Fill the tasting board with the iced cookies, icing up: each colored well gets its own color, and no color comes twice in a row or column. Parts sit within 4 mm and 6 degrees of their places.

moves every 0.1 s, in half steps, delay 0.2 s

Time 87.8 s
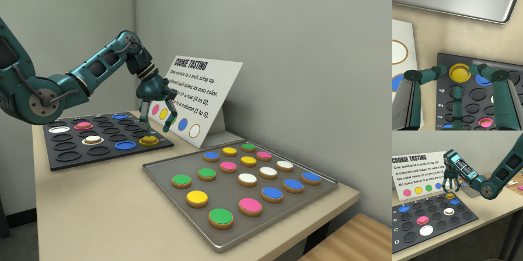C519 R476555416500600500403500475053t500466652i530517652m470518652e427524361

R602504450500492500500
R600508454500492500500
R591512461500494500500
R581516468500496497500
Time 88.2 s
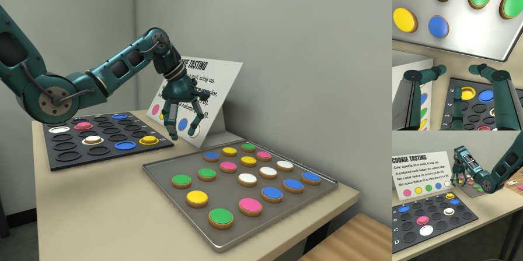C519 R497554406500600500405500469053t500466652i530517652m470518652e438521359

R565518480500496497500
R552518488
R532516496500498500500
R516516498
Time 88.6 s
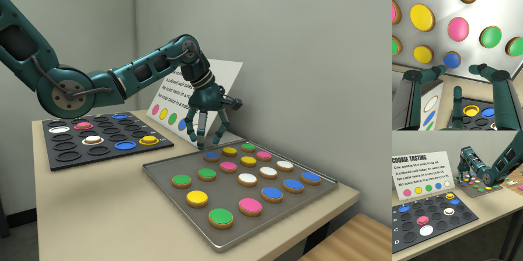C519 R513558400500600500406500466053t500466652i530517652m470518652e445518358

R506510501
hold
hold
hold
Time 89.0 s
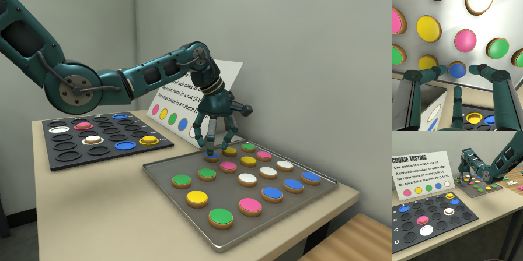C519 R516560400500600500406499466053t500466652i530517652m470518652e447517358

hold
R498516501
R497530502
R497532500
R500522500t500503500i499499500m502499500
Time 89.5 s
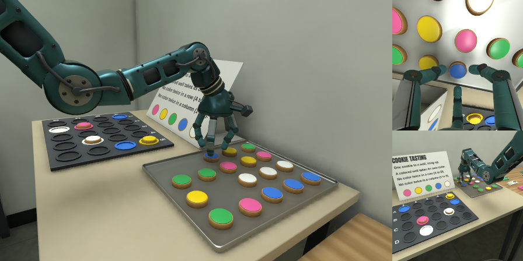C519 R516562400500600500406500466053t500466652i530517652m470518652e446517358

R500512500t500505500i497498500m504498500
R500506500
Rt500504500i497498500m504498500
Ri497498500m503498500
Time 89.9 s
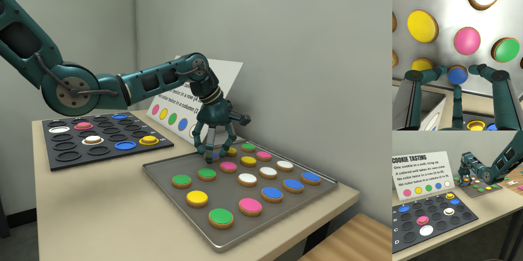C519 R516567400500600500406499466047t500469652i528516652m472516652e446518357

Rt500503499m503498499
R500498500t500506498i493496498m506496498
R500490500t500508497i490494496m510494496
R500478500
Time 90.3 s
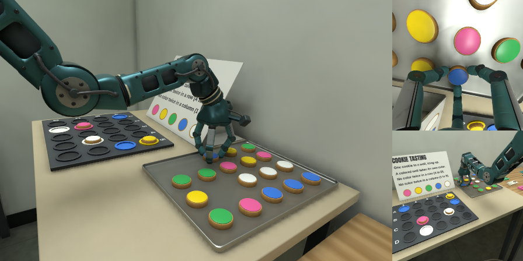C519 R516567400500600500406500466042t500472652i526515652m475515652e446518357

R500468500
R500466500m508495497
R500476500
hold
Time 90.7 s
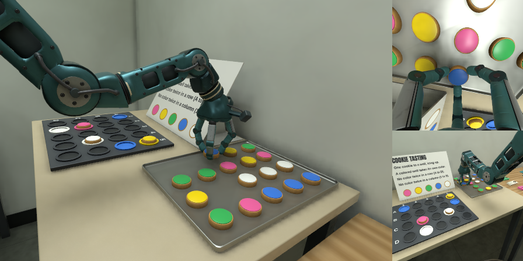C519 R516562400500600500406500466040t500473652i525515652m476514652e446517358

hold
hold
R491492502
R478484504
R456480506
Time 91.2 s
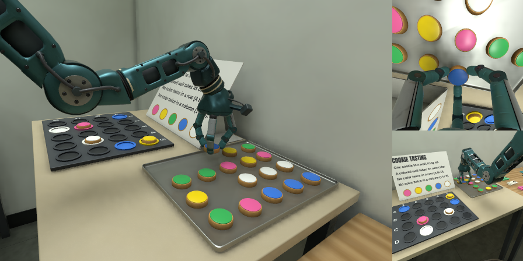C519 R516560400500600500406500466040t500473652i525515652m476514652e446517358

R436480508500498500500
R417480513
R404484516
R398488518
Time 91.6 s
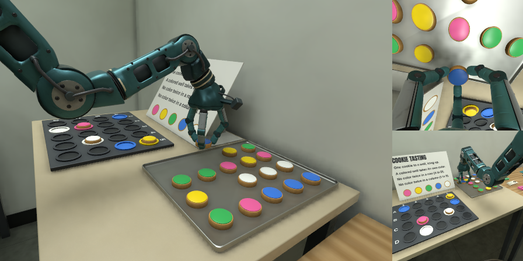C519 R508556401500600500406500465040t500473652i525515652m476514652e442520357

R397492516
R397496516
R397502516
R395506517500498500500
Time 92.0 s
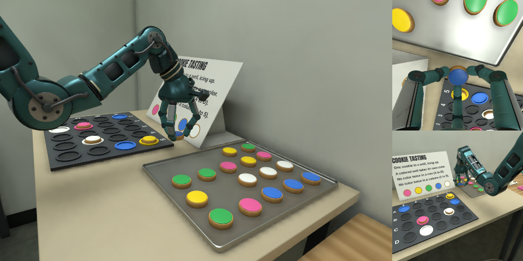C519 R485553405501600500406501465040t500473652i525515652m476514652e427527355

R398512518
R408518515
R423524511
R443530508
